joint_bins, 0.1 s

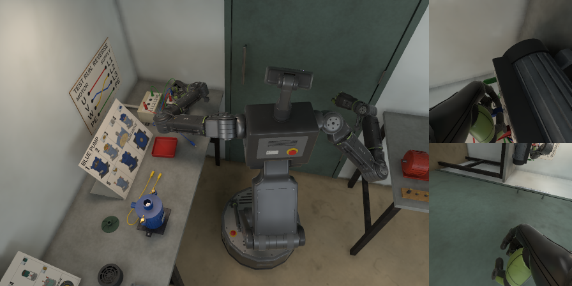R joints -42 40 52 131 89 -48 -101, 360 -424 965, 82 -31 -48, 35 94 0, 8, tips 17 31 106, 18 64 108, 7 43 74, -10 41 66, -22 39 59. L joints 53 68 -64 111 6 -98 28, 463 507 958, -14 86 -49, -98 -18 -4, 1, tips 15 -36 106, 19 -59 107, 7 -45 63, -10 -43 55, -22 -42 50. Torso joints 406. Base. Camera -849 276 2220, 61 0 -80, -4 -100 -3

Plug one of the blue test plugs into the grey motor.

128 128 128 128 128 128 128 21 128 128 128 128 128 128 128 128 128 128 128 128 128 128 128 128 128 128 128 128 128 128 0 128 128 128 128 128 128 128 128 128 128 128 128 128 128 128 128 128 128 128
